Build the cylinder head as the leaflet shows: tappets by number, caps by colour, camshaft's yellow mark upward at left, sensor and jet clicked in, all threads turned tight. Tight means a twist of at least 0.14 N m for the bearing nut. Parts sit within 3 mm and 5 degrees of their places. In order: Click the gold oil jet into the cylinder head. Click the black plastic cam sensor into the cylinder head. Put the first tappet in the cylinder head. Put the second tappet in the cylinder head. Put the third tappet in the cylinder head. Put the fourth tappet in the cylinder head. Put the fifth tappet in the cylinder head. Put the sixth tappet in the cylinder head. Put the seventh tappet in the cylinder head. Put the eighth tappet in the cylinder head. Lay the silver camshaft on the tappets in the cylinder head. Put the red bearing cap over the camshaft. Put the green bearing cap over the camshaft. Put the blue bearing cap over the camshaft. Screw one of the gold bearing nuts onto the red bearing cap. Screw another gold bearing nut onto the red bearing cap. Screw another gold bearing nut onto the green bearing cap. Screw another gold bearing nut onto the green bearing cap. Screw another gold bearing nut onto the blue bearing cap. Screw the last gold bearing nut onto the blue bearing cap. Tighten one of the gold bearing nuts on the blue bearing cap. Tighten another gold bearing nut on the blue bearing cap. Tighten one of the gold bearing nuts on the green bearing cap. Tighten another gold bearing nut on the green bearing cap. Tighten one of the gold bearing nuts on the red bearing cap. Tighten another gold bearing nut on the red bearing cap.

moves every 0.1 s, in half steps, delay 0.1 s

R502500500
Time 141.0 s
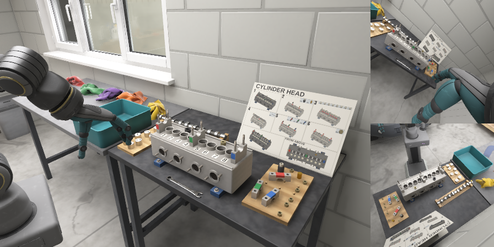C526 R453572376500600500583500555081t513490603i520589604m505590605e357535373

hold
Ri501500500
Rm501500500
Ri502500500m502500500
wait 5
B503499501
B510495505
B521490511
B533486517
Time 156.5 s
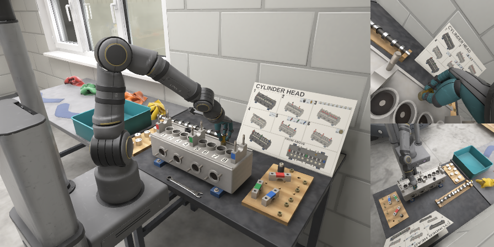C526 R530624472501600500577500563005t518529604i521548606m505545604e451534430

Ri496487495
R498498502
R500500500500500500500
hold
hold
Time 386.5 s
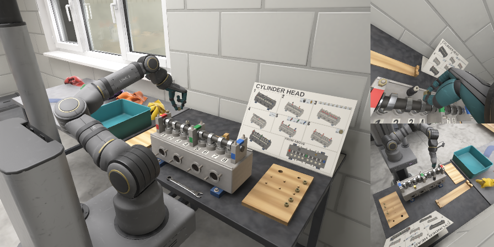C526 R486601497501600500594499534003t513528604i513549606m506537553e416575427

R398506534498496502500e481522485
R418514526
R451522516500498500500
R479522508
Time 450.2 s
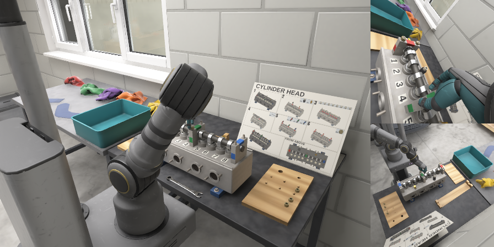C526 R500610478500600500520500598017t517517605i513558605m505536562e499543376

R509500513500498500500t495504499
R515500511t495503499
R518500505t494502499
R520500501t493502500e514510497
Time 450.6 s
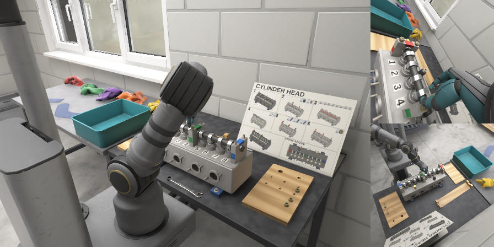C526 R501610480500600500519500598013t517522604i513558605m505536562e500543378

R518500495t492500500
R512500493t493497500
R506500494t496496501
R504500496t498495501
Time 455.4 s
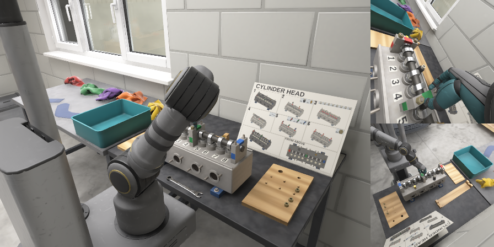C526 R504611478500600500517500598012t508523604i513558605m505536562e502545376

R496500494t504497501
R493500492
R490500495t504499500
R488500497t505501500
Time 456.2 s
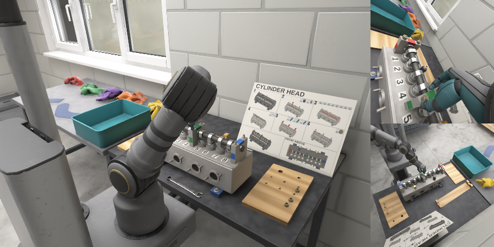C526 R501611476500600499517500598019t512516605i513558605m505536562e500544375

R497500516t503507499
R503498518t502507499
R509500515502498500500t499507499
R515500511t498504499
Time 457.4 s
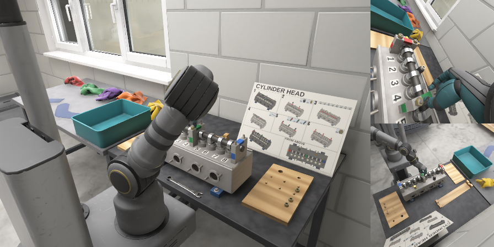C526 R504611479500600500517500599010t510525603i513558605m505536562e501544376

Rt501494501
R500500498t501493501
R499500492t502493501
R499500488
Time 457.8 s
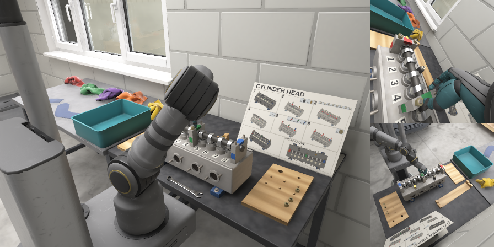C526 R504610479500600500517500599012t510523604i513558605m505536562e501544376

R497500484t504493502e505506486
R493500488e503506488
R487502493t505496501e499502492
R486500497e496498498
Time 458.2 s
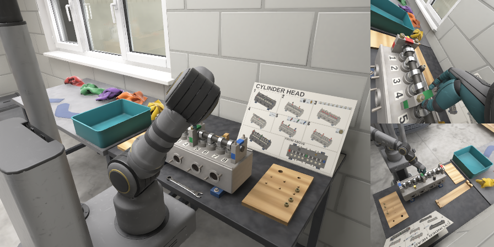C526 R503611476500600500517500599019t511516605i513558605m505536562e502545374

R486500501t504502500e494496502
R488500505500498500500t503504500e494494506
R491500509t502505500e497496510
R493498511t500505499
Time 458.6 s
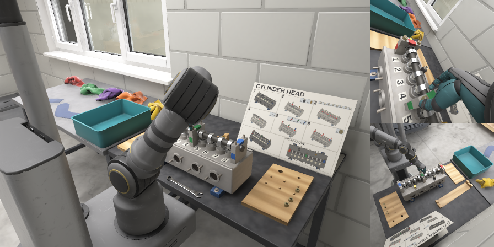C526 R501611477500600500516500599019t515516606i513558605m505536562e501544375

R499500514t500506499
R505500514t498506499
R511500513
R515500511t496505499
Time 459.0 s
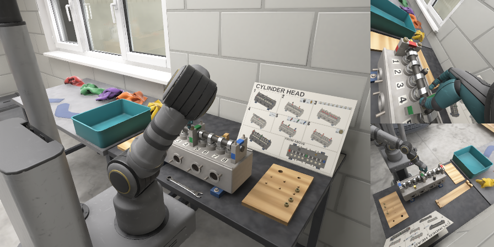C526 R500611479500600500516500599016t516519605i513558605m505536562e501544377

R517500507
R518500501t493503499
R520500495t492501499
R517498489t492499500
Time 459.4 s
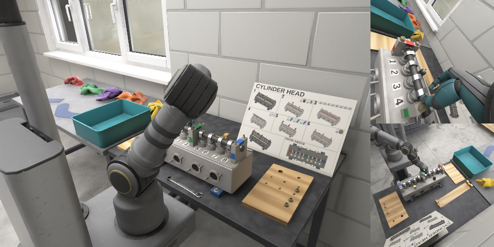C526 R502611480500600500516500599009t515526604i513558605m505536562e502544377

R509500489t495496500
R503500490t498495501
R502500494t502496501
R502500494t503496501
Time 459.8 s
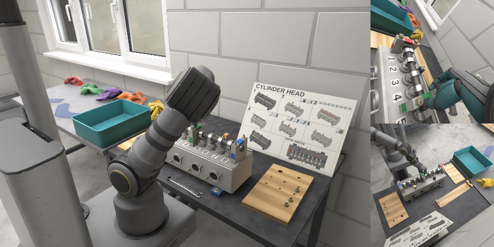C526 R504611478500600500516500599010t509525603i513558605m505536562e502545376

R500500494t504495501
R498500494t504494501
R495500492
R491500491t505493502
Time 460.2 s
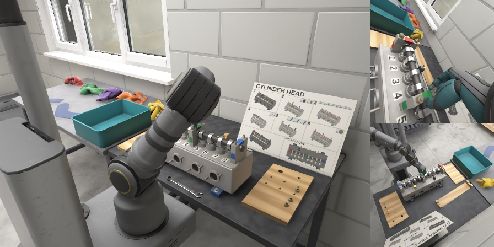C526 R504611478501600500516500599010t510524603i513558605m505536562e502545375

R487500491
R486500497t506496501
R484500503t506499500
R486500505500498500500t504502500
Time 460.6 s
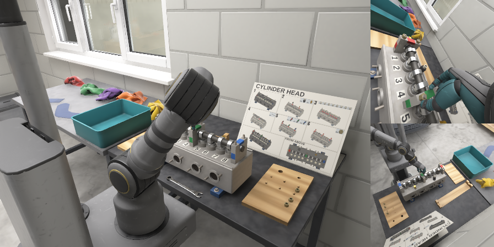C526 R502611476500600500516500599019t514515605i513558605m505536562e501544374

R489500509t502504499
R493500511t500505499
R499500514t498504499
R505498514t498504500
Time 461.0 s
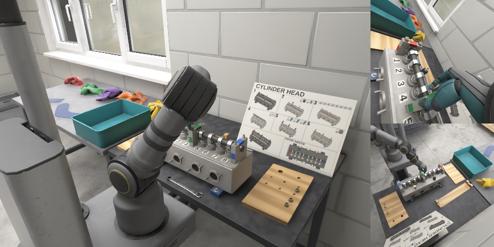C526 R500611477501600500515500599017t517518605i513558605m505536562e500544375

R509498513t497504500
R515500511t496505499
R517500507t495503499
R518500501t493502499
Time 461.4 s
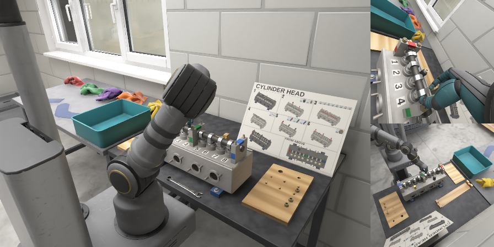C526 R501611480500600500515500599012t518522604i513558605m505536562e501544378

R520500495t492500500
R519500489t490499500
Rt488498500
Rt486496500
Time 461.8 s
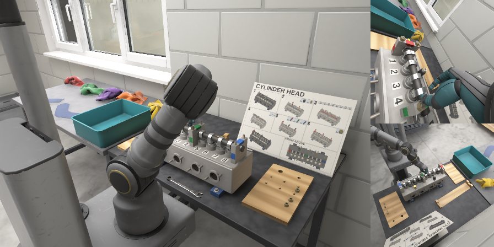C526 R502611480500600500515500599009t520526604i513558605m505536562e501544377

Rt485493500
Rt491491501
Rt501496501
R500498500t506497501i500503500
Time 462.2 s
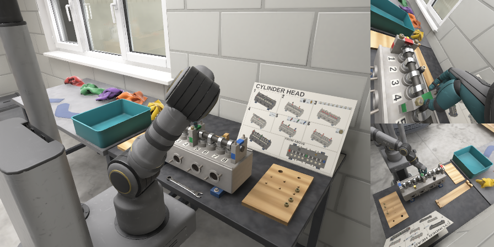C526 R504611479500600500515500599014t505520604i513558605m505536562e502545376

R502484500t507496500i500505500
R506470496t505497500i500504500e507508487
R526464478500510500500t505497500e502510470
R549470458500522500500t502499500
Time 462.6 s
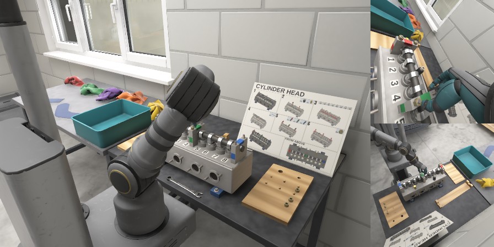C526 R504608479501600500515500599020t511517604i513562605m505537562e502545376

R562482447500534500500
R558492450500540500500
R553500454498544500500
R551500458498546500500e457480483
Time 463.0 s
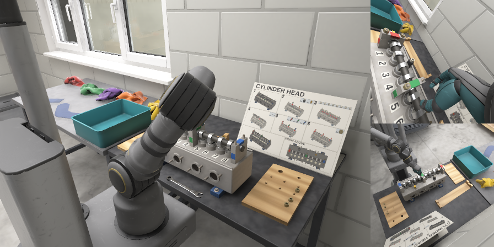C526 R513604470500600500532500595021t513516604i513562605m505537562e498545368

R551500458500546500500e459482489
R549500458500546500500e461482493
R549500458500546500500e460482497
R549500458500546500500e462482503
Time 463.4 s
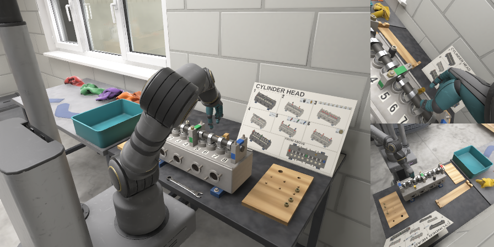C526 R523604462500600500561500579021t513516604i513562605m505537562e489540365

R549500458500546500500e464484507
R549500458500546500500e469484510
R549500460498546500500e471486516
R549500460500546500500e473486520
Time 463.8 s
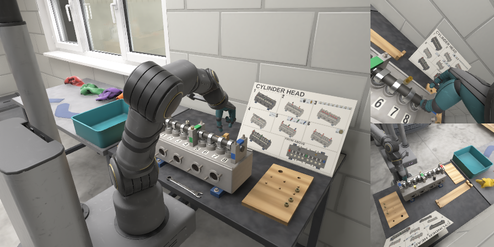C526 R532604454500600500581500559021t513516604i513562605m505537562e483538366

R549500460498546500500e476486522
R549500458500546498500
R549500458500546498500
R549500458500546500500
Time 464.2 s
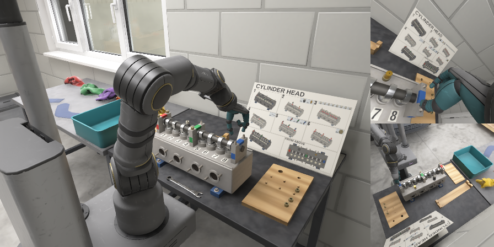C526 R541604447500600500594500533021t513516604i513562605m505537562e479535371

R549498460500546500500
R551500460498544500500
R549500458498544500500e488488551
R549504458498544500500e485488563
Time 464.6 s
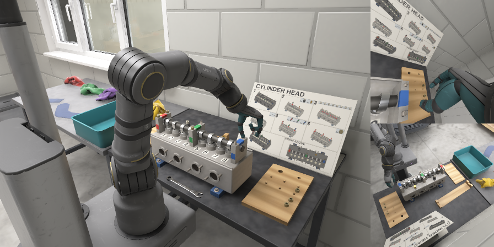C526 R550604439500600500600500505021t513516604i513562605m505537562e476533379

R549506458500546500500e471490590
R549506460500546498500e452498632
R547510462500546498500e457510646
R547516462500546498500
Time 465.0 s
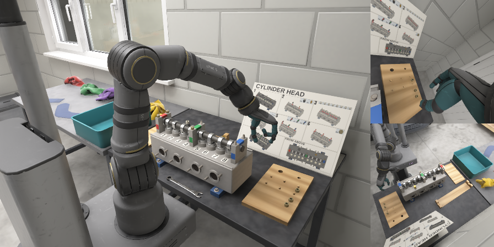C526 R557605432499600500598501480021t513516604i513562605m505537562e471532392

R547526462500546500500
R545532463500546500500
R542538467500546500500
R536542469500546500500
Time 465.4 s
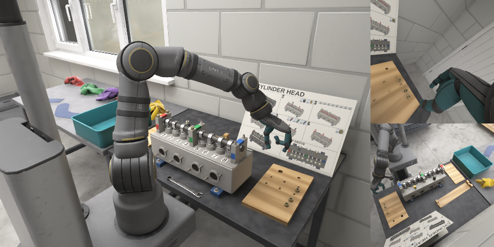C526 R566610425500600500586500449021t513516604i513562605m505537562e472538417

R532548474500546500500
R526552476500546500500
R523556480500544500500
R519558485500544500500
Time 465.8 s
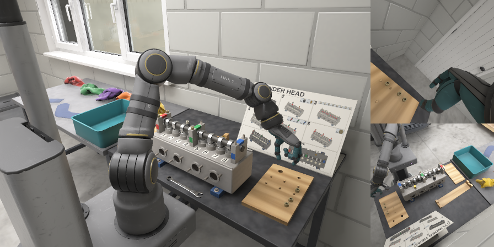C526 R571618420499600500570501429021t513516604i513562605m505537562e478544425

R515560487500546500500
R511562489500546500500
R508568493500546500500
R504572496500544500500
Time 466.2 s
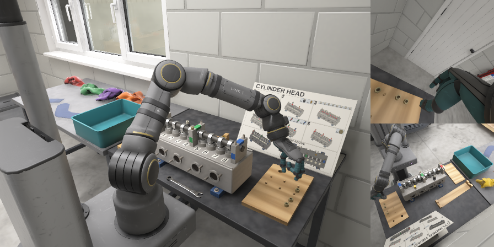C526 R574629418499600500547501412021t513516604i513562605m505537562e486554433

R502580498500536500500
R502582500500526498500
R500566500
R500544500
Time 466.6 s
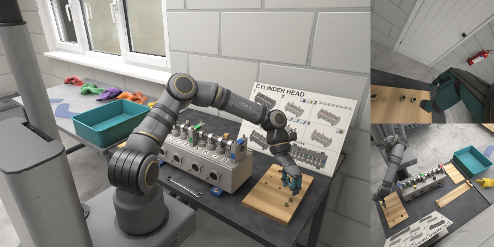C526 R575643417500600500525500403021t513516604i513562605m505537562e494565437

R500522500500500500500
R502512500
R502506500
hold
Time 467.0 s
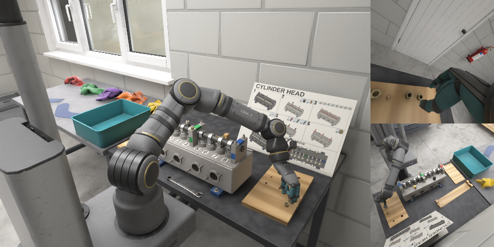C526 R575649417500600500523500403021t513516604i513562605m505537562e495569439

hold
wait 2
R498510500t500503500i500497500
R496522500500502500500t500505500i500495500
R496530500
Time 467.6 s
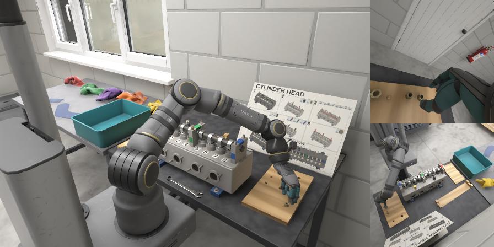C526 R575650417500600500523500403019t513517604i513561605m505537562e496570439

R498530500t499504500i499495500
R500526498t499503500i499495500
R500518498t499503500i500495500
R502510500t500504500i501494500
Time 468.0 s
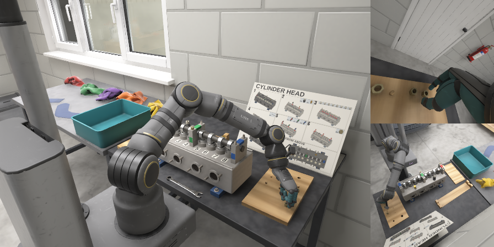C526 R574656417500600500522500402011t513522604i512555606m505537562e497572440

Ri501494500
R500500500t500504500i500494500
Rt500504500i501494500
Rt500504500i501493499
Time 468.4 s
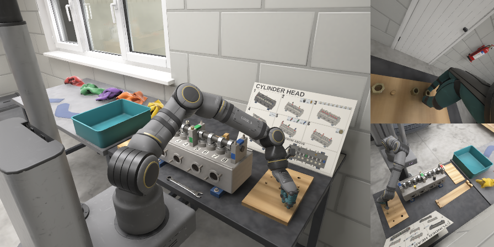C526 R574656417500600500522500402005t513526604i513550606m505537562e497573440

Rt500503499i501495498
Rt500507498i501492497m500500498
R502498500t501511496i502489495m500500497
R502486500i502490496
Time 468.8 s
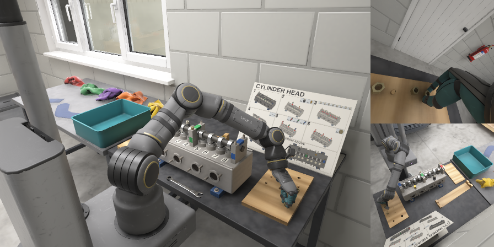C526 R574656417500600500522500402003t512526605i513548606m505537561e497573440

R500468500t502512496i502489496m500500497
R500436500500492500500
R500412498500482500500m500500497
R500402498500470500500
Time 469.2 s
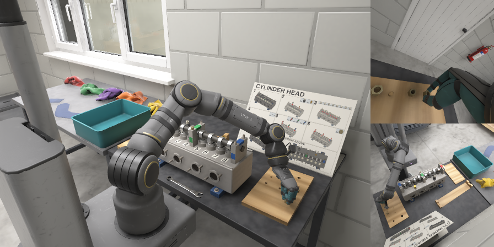C526 R574651418500600500523500403003t513527604i514548605m505537558e495570439

R500408498500462500500
R498416502500458502500t501511497m500500498
R498422504500456502500
R494424506500456500500
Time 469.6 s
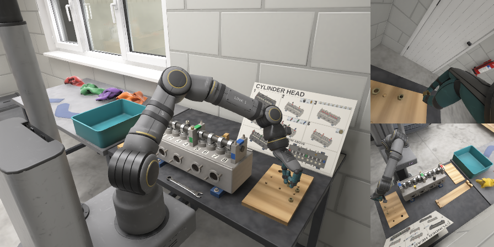C526 R574633418500600500547500412003t513527604i514548606m505537556e486554433

R491426511500456500500t502511497m500500498
R485428515500456500500
R480432522500456500500
R474436526500456500500m500501499
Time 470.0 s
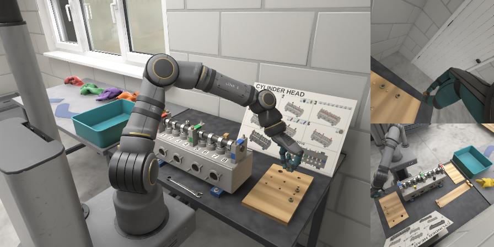C526 R572619420500600500569500428003t513527604i514548606m505537554e478544425

R470440532500456500500
R465446537500456500500
R459454543500456500500
R455464547500456500500
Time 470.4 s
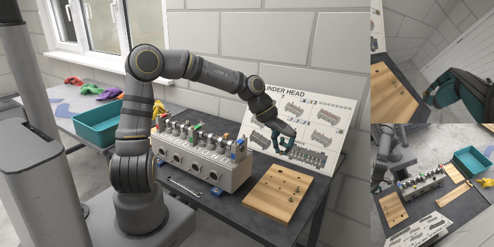C526 R566608426500600500587500450003t513527604i514548606m505538553e470536413

R454470550498456500500
R450480550498456502500
R448488552500456502500e535486377
R450494554500456502500e547498380
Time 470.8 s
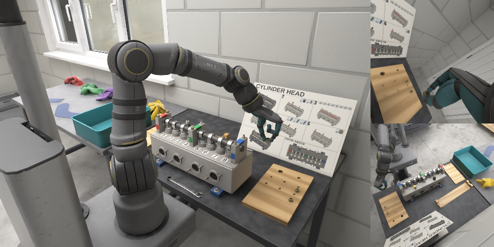C526 R557603435500600499597500476003t513527604i514548606m505538553e470532395

R450492554502456500500e543506405
R450494554500456500500e527508436
R448494554500456500500
R448498556500454500500
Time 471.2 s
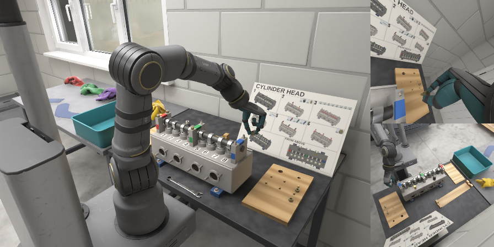C526 R548602444500600500600500504003t513527604i514548606m505538553e476533381

R448498556500454500500
R450498554500456502500
R448498554500456502500e519508483
R448498554500456502500e521508486
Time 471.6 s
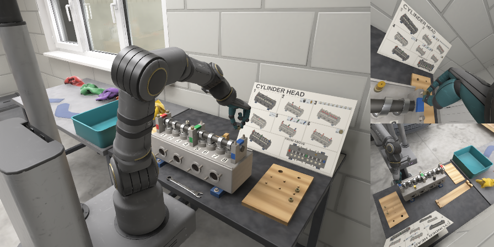C526 R539602453501600500596500529003t513527604i514548606m505538553e478533378

R448498554500456500500e521508490
R450496554502456500500
R450498554500456500500
R450496556500454502500
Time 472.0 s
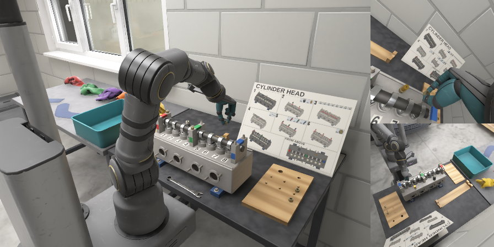C526 R528601464501600500582500557003t513527604i514548606m505538553e482535376

R448498556500454502500
R444496558502456502500e527506514
R440500561502458500500e526504522
R442506560500466500500
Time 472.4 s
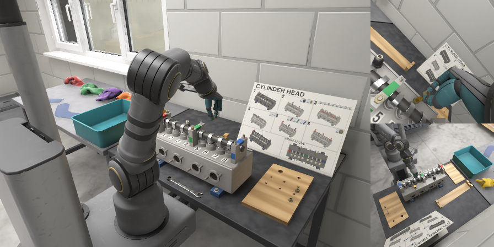C526 R518601475500600500563500577003t513527604i514548606m505538553e486536379

R450514554500476500500
R468520534500488500500
R485522517
R498518504
